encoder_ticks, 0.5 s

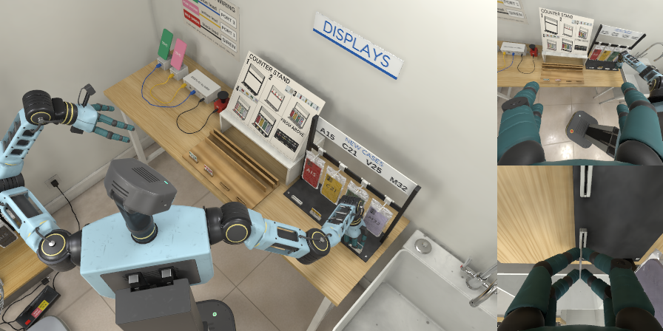R joints -28 54 27 58 43 -74 16, 131 -729 68, -31 -22 -92, 59 -81 -1, 0, tips 19 -5 130, 19 8 130, -19 6 131, -19 -7 131. L joints 95 41 -39 109 -69 90 -65, 383 52 666, 22 -71 -67, -85 -48 23, 112, tips 19 66 131, 19 -66 131, -19 -66 131, -19 66 131. Torso joints 902. Base. Camera -443 -176 1587, 55 -11 -83, -18 -98 1
1725,2661,2353,2703,2534,1207,2235,0,19,-5,130,19,8,130,-19,6,131,-19,-7,131,3128,2510,1601,3292,1265,3077,1309,112,19,66,131,19,-66,131,-19,-66,131,-19,66,131,902,0,0,2048

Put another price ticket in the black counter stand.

1772,2659,2313,2658,2524,1233,2215,0,19,5,125,19,-10,120,-19,-13,120,-19,12,120,3128,2510,1601,3292,1266,3077,1309,112,19,66,131,19,-66,131,-19,-66,131,-19,66,131,902,0,0,2048
